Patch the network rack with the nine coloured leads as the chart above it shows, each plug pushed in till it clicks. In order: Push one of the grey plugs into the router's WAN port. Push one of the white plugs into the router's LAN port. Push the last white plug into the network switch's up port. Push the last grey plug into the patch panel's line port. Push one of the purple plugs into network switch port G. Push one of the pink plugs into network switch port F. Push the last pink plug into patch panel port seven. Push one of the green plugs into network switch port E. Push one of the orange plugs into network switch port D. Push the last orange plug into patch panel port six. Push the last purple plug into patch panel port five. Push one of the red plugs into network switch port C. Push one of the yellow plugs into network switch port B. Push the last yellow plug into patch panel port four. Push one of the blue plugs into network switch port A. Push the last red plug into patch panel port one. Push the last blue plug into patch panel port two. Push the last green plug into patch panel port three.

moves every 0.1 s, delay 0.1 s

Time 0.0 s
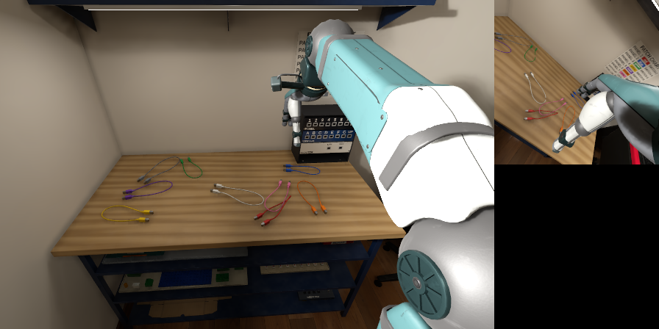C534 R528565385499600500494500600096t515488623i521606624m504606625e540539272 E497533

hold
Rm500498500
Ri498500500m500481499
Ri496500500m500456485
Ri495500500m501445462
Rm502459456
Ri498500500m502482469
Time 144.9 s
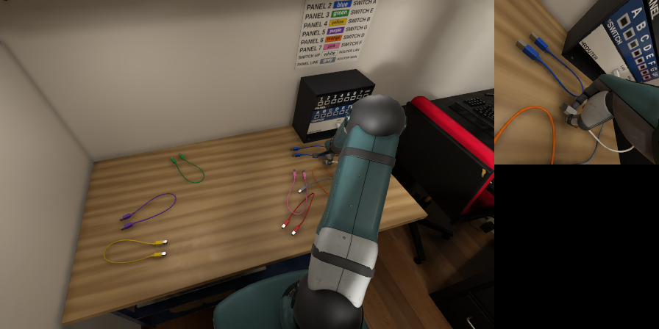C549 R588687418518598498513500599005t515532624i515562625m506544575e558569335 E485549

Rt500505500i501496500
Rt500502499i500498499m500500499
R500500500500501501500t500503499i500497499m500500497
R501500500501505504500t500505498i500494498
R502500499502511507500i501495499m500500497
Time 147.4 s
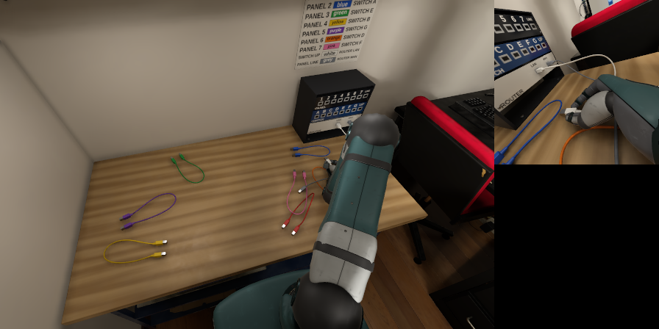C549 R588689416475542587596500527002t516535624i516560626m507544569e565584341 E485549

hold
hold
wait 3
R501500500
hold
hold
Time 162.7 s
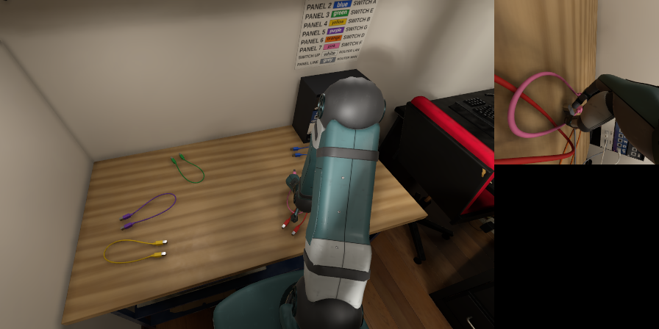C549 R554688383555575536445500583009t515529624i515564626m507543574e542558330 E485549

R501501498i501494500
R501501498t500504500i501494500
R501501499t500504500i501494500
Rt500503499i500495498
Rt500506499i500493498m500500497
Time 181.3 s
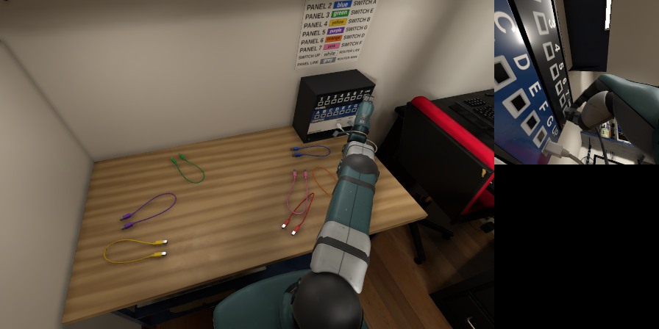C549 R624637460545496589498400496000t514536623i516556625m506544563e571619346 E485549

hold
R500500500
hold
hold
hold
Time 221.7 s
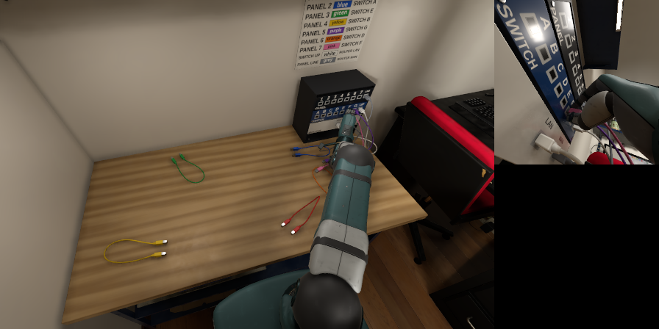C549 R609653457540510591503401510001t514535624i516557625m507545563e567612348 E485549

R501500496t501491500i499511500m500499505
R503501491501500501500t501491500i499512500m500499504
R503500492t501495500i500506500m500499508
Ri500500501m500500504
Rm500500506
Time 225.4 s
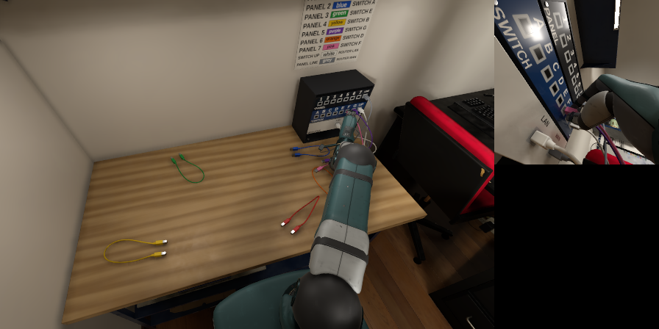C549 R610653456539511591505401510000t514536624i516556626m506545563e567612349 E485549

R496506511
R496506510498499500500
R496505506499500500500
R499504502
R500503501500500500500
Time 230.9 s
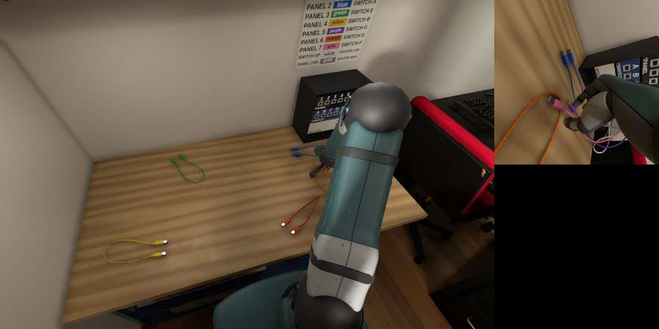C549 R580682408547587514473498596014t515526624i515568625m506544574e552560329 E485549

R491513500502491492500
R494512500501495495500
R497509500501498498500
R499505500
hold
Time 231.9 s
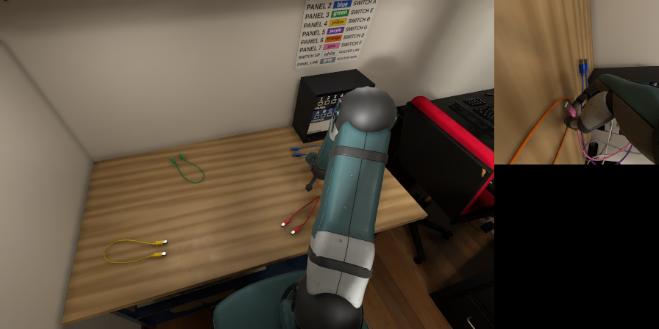C549 R576688408556579525460500591010t515529624i515565625m506544574e551564334 E485549

Ri500496500
Rt500503500i500495500
Rt500503500i501495500
Ri501495500
Rt500499501i500497500
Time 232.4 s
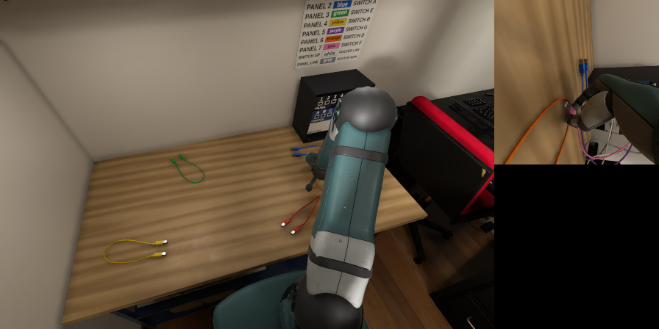C549 R576688408556579525460500592005t515532624i516560626m506544574e551564333 E485549

R500500500500501501500t500503499i500494498m500500499
R501500501498504505500t500505499i501494498m500500497
R502499502496508510500
R502499502495513515500m500500497
R503499502495517518500m500500497
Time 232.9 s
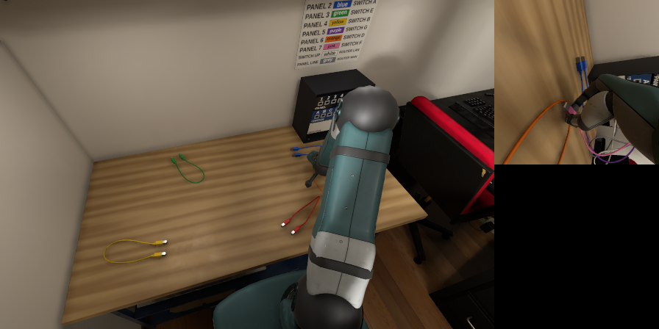C549 R577688408549585517468499595004t515532624i516557626m506544572e551564333 E485549

R503499502496519519500m500500497
R503500502498521519500
R503500501499521518500
R503500501500521517500
R503501500502522516500
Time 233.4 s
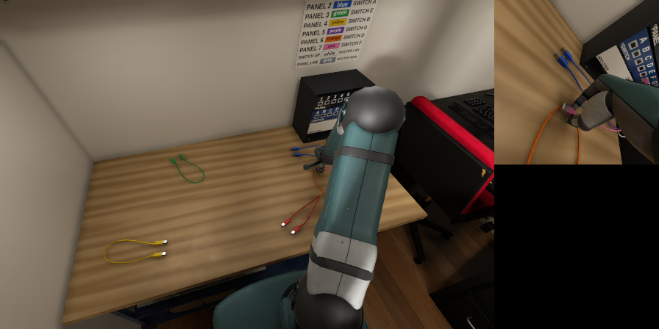C549 R577688409519598499506499600004t514532624i516557625m506544569e553563332 E485549

R503501500503522515500
R503501499504522515500
R503502498506522515500
R503502498507522514500
R503502497508521514500
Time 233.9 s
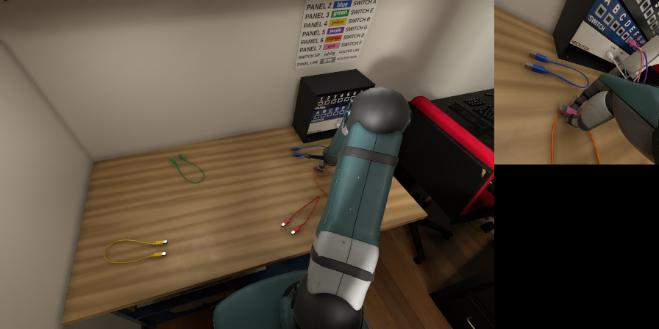C549 R577688409491599506547499588004t514532624i516557625m506544569e555563331 E485549

R502502497510521514500
R502502496512521513500
R502503496513520513500
R501503496515519513500
R501504496517517512500
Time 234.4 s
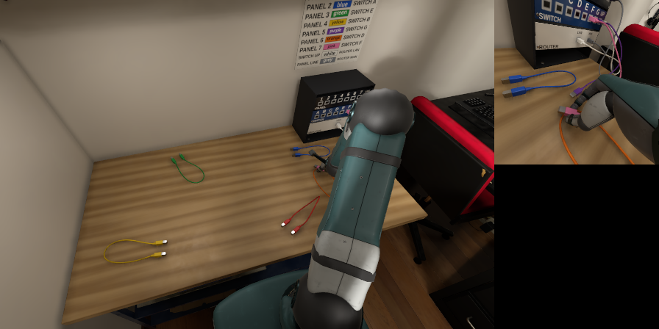C549 R578688408473590534577499563004t514532624i516557625m506544569e557564331 E485549

R501505496518516512500
R500505496520515511500
R500506496522513510500
R500506497522511509500
R499505497522508509500
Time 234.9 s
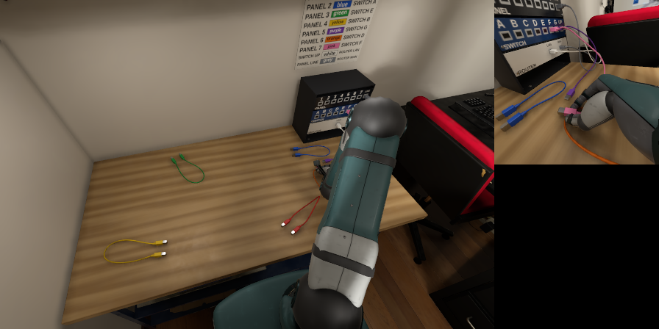C549 R578688408470564571592500539003t515532624i516557625m506544569e559571336 E485549

R499505498519506507500
R500504499514504504500
R500502499508502502500
hold
hold
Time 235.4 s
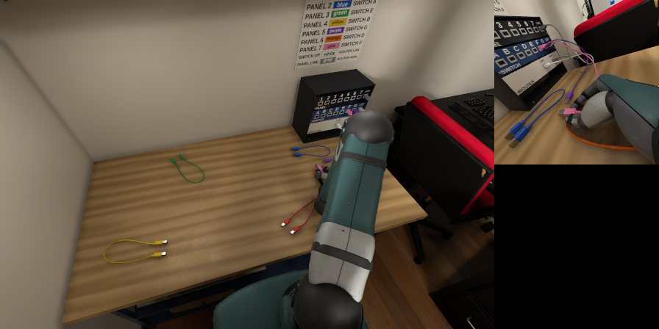C549 R578689407472541587595500531004t515532624i516557625m506544569e562583342 E485549

hold
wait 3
Rt501507498i501493498
R500498500t501515496i502486495
R502487500499500500500t503523491i504478490m500500498
R504473499498501500500t503526490i504475488m500500497
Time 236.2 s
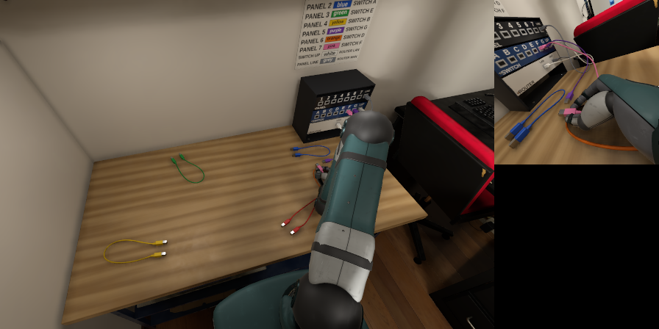C549 R578688407472541587595500531002t515533624i516556625m506544568e562582342 E485549

R508456498496501501500i505475488m500500497
R512444499495502501500m500500497
R518440501494503501500
R523442506494503502500m500501498
R529446512493504503500
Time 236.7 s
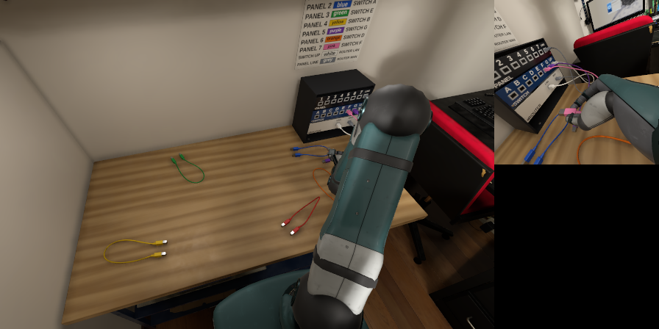C549 R585661407474548584596505527002t514533624i516556625m507544564e558559326 E485549

R535451517492504503500
R540456522492504503500
R544462526492504503500
R545467530492504503500
R544472533494503502500
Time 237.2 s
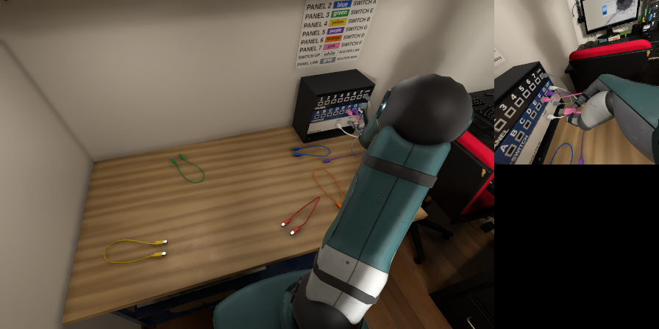C549 R605637419477558578597514518002t514533624i516556625m507545563e556548312 E485549

R539484540499502499500
R531498547504500497500
R519509549507499496500
R508515545509498495500
R502514536508498496500
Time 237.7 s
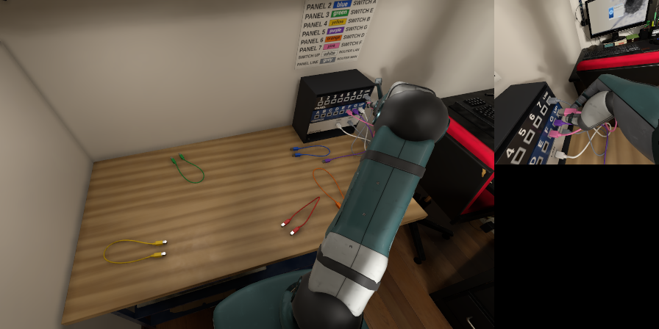C549 R621633443479556580598511518002t514533624i516556625m507545563e564560324 E485549

R499511525505498497500
R498507513
hold
hold
hold
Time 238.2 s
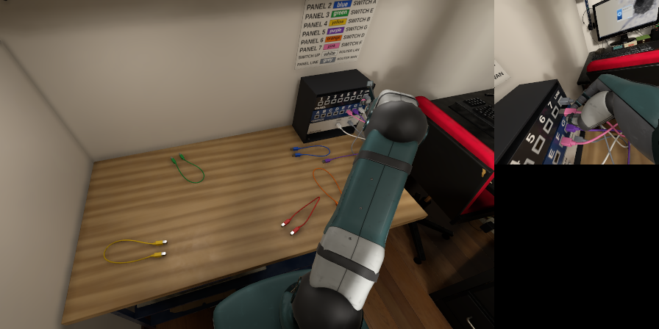C549 R620637453479552583598506521002t514533624i516556625m507545563e567570332 E485549

hold
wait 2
R500500501t502523491i504478490m500500499
R500499503497499499500t502520493i504480492
R500497504495498499500t502518494i503482493
R500496505494498499500t502516495i503483494
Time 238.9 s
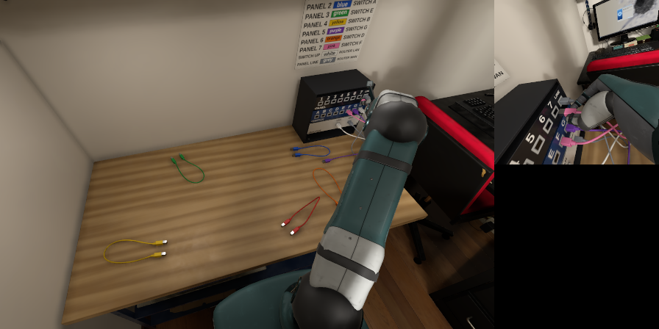C549 R620637453479553582597506522002t514533624i516556625m507545563e567571332 E485549

R499497504495498499500t502515495i503484494
R500500504497499499500i503485494
R500501503t502515495
R500502503i502486494
R500502503500500500500t501514496
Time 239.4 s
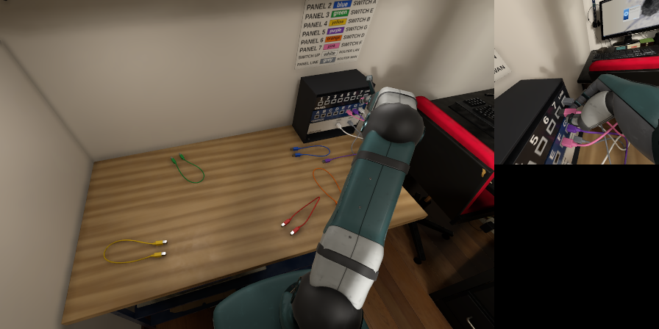C549 R620637455477559577597506524003t514533624i517556626m507545562e567572333 E485549

R500502503
Ri502487495
R500501503
R499500503i502488496
R497499503
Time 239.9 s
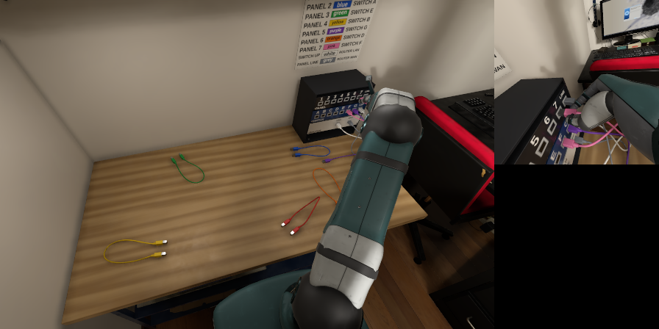C549 R620637456477559577597506524003t514532624i516555625m507545562e567574334 E485549

R496498503500499500500
R494497502
R493497503
R494497502500499500500
R495497503
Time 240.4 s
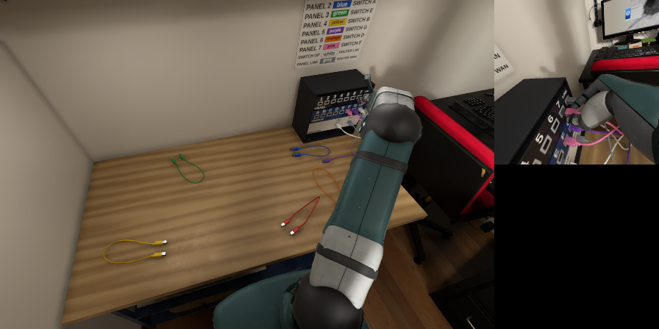C549 R619636457476559577597506525002t513534624i516557626m507545562e566573334 E485549

hold
R496500503t503512496
R496500503
hold
hold
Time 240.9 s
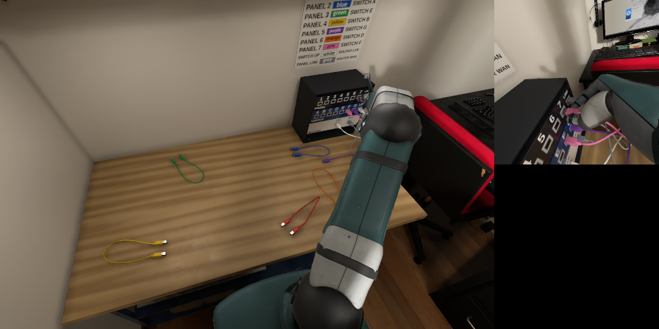C549 R618636457476559577597506525002t513534624i516557626m507545562e566573334 E485549

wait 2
R497500503t504520493i505477490m500500501
Rt505531486i507467482
Rt505532485i507466481
R497500503
R497500504
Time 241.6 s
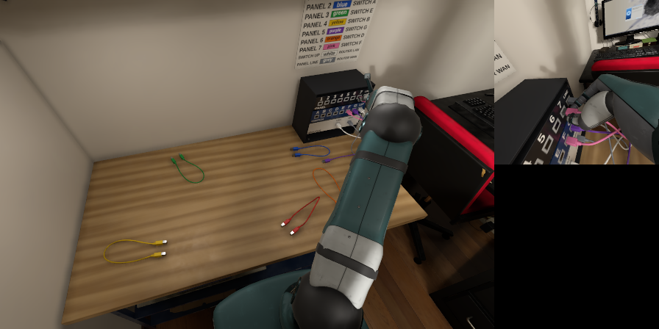C549 R618636457476559577597506525001t513535624i516557626m507545563e566573334 E485549

R496500505t506531485
R495500507
R494500508500499500500
R493500510
R493500512
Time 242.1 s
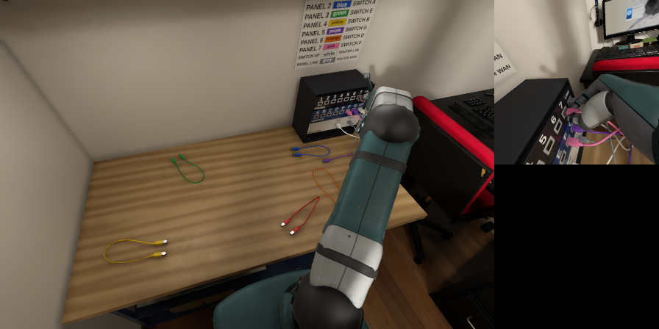C549 R618636458476559577596507525001t512535623i516557626m507545563e566574335 E485549

R491500513500498500500
R491501512
R490501512
hold
R494502507501499499500
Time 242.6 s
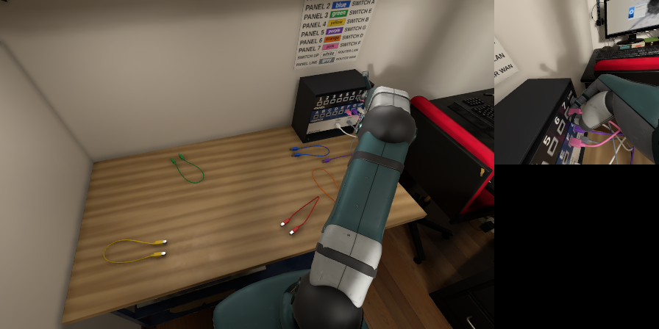C549 R617635460475560576596507526000t509537622i516558626m507545563e566576337 E485549

R497502504
R497502504
R496502504500500500500
R497502504
hold
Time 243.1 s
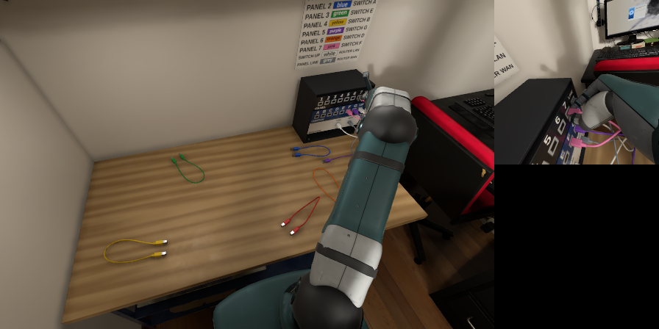C549 R618636460475560577596506526000t510536623i516558626m507545563e566575336 E485549

Rt507523491i505473487m500500499
R497501503t502508498i501490497m500500499
R498501501t500499500i500501500m500500501
Rt500497500i500503500m500500501
R499501501500499499500t501496500i500505500
R499501500502498495500t503490500i499511499m500498503
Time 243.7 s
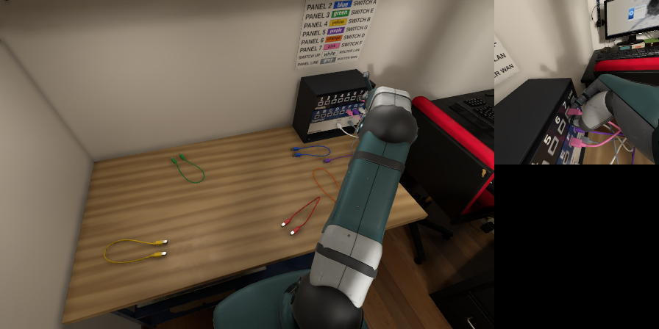C549 R618635459476560576596506526004t509533623i516560626m507545564e566575335 E485549

R499501499504496491500t504491501i499512499m500499504
R499501497507495485500t504495501i499512499m500499507
R500502496508494479500i499511500
R500503496509494477500m500501504
R499502496509495477500t501501500i498508501m500499503
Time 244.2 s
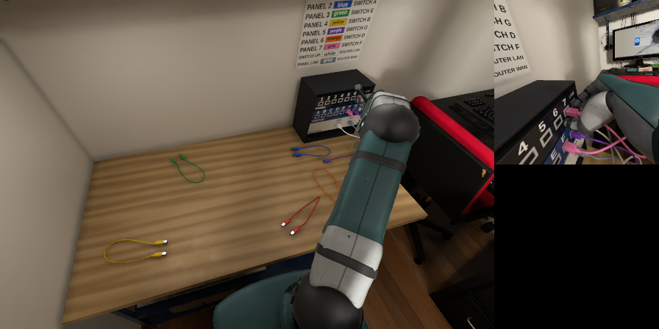C549 R618636458485557581591477534015t514525624i516567624m507544571e566573335 E485549

R499501496509496476500i498507502m500500502
R499501496509497476500m500500502
R498503497508499476500i499500501
R497502498509500475500i501495500
R496502498509501475500i501494500
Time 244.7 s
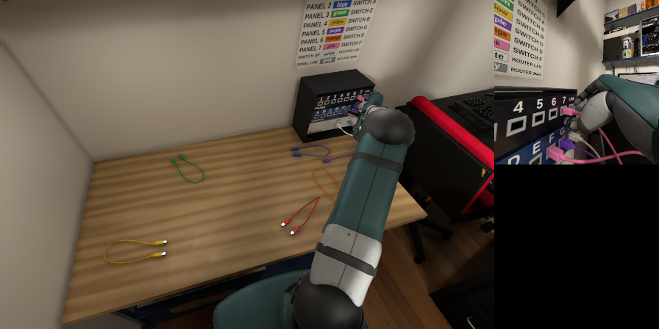C549 R618636456504546589569435531018t515526624i514574626m507544574e567578337 E485549

R496502499509502476500i501495500
R496503499509503476500
R496503500510504476500
R497503501510505477500
R498503501510507477500
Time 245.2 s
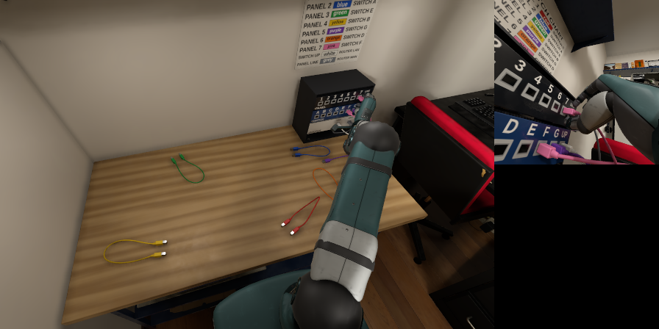C549 R617637456526524594533407515015t515526624i515568626m507544574e569590342 E485549

R500503501510507479500
R500503503509507482500
R499502503507506486500
R499501502505504490500
R500500501503502495500
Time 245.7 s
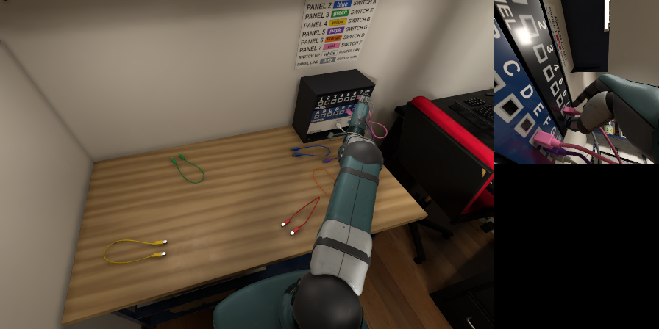C549 R617637457541499591501400498015t515526624i515568626m507544574e570608346 E485549

hold
R500500500
hold
Rt500503501i500494500
hold
Rt500504500i500494500
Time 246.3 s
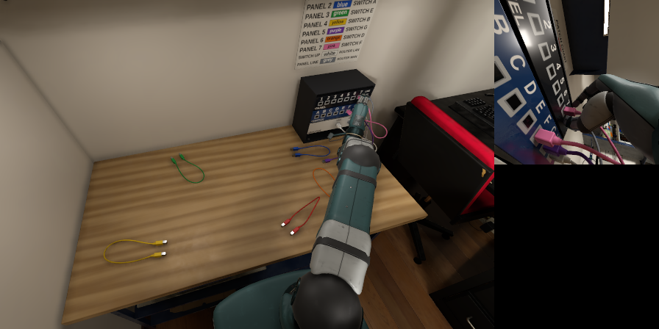C549 R617637457542496591499400497012t515527625i515565626m507544574e570612347 E485549

Rt500506500i500494500
Rt500506500i501494500
Rt500505500i501493500
Rt500506500i500498500
Rt500502499i500497499
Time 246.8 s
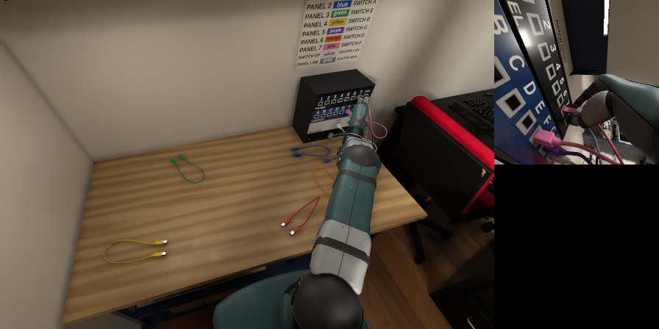C549 R617637457542496591499400497002t515534625i516558627m507544574e570611347 E485549

Rt501507498i502491497m500500499
Rt501512496i502485495m500500497
Rt501516494i503481493
Rm500500497
Rt501516494m500500497
Rm500500497
Rm500500497
Rt502519493i504479491m500500497
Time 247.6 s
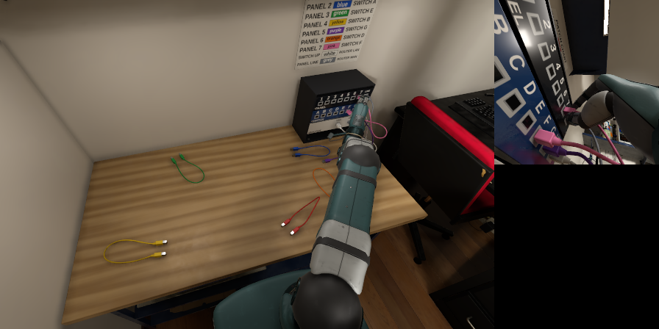C549 R617637457542496591499400497000t515536624i516557626m507544569e570612347 E485549

R500501500t503529487i506469484m500500497
R500501501t504533484i507466481m500500497
Ri507465481m500500497
Rm500501498
R500501501m500501498
R499502503
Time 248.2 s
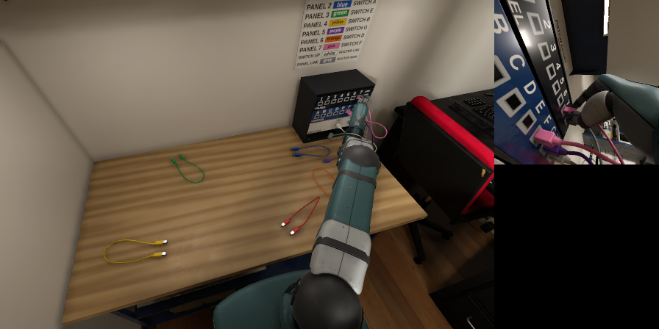C549 R617637457542496591499400496000t515536624i516556626m507545564e570612347 E485549

R499502504
R498502506
R498503507
R496503508
R496503508499499500500
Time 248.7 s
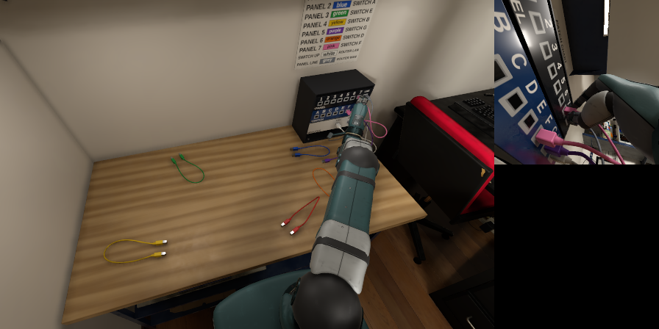C549 R617637458542496591498400496000t514537624i516557626m507545563e569614347 E485549

R496503509
R495503510
hold
R498502505
R499501502499500500500
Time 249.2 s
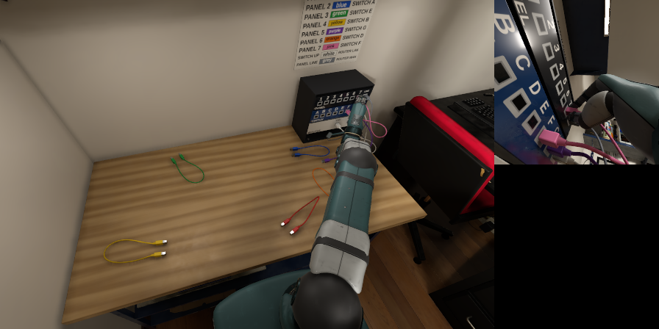C549 R616637459542496591498400496000t512538623i516558626m507545563e569614348 E485549

R499501502
R499501502
R500501502
hold
R500500501500500500500
hold
R499501501
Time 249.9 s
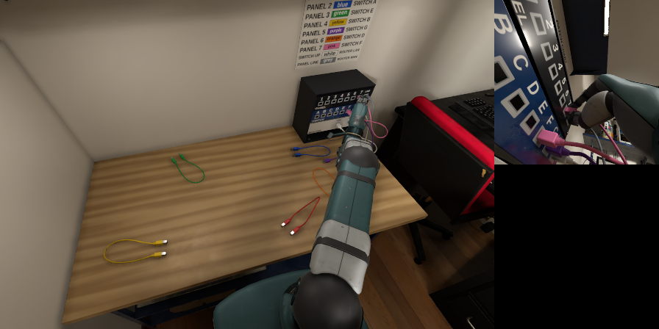C549 R617637458542496591499400496000t513537624i516557626m507545563e569613347 E485549

hold
R500500500
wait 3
Rt504530486i506466482
Rt502516494i503483493
Rt500499500i500501500
Rt500498500i499502500
Rt500496500i499504500
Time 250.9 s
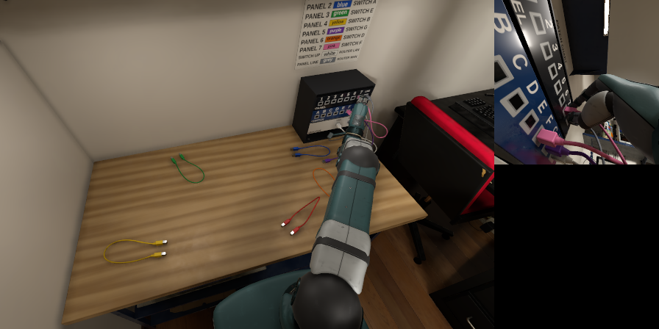C549 R617637458542496591499400496001t514536624i517559627m507545563e570613347 E485549

Rt501489500i499511499m500499503
Rt501485500i499514498m500499504
Rt501491500i499509499m500499508
R499500501i500502500m499499507
Rm499500506
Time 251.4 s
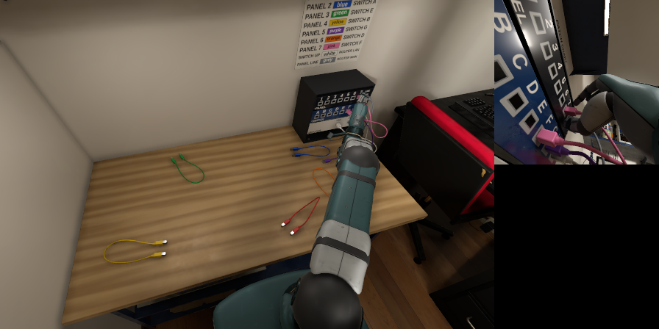C549 R617637458542496591499400496020t515523624i515572625m507544569e569613347 E485549

Rm500500504
R496499494m500500502
R491497484499500500500
R485492472496500502500m500500501
R479486460492500504500
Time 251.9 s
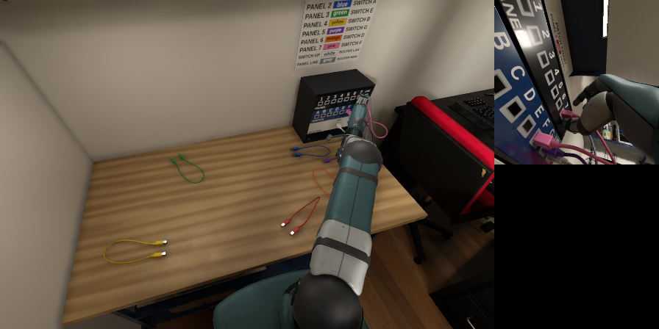C549 R614637453542498591499400498019t515523624i516571626m506543574e569608346 E485549

R474482455489499505500t500500501
R469482455488498507500
R462489462488495509500
R454498473489492511500
R448506482490490513500
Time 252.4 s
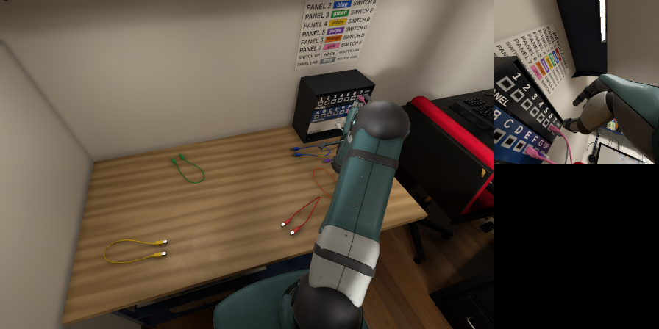C549 R597631431536522591512402519019t515523625i516571626m506543574e562573336 E485549

R446510489492489513500
R445512493493488513500
R444515495493488513500
R444516497493488513500
R444516499493488513500
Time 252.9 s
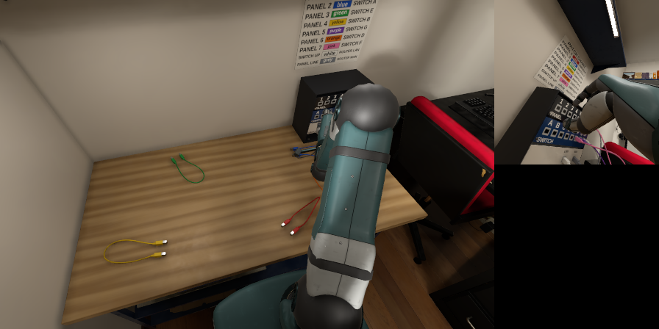C549 R567638425508541591528411537019t515523625i516571626m506543574e550562332 E485549

R445517500492489513500
R445517500492489513500
R445517500492489512500
R445518501492489512500
R444518502492490512500
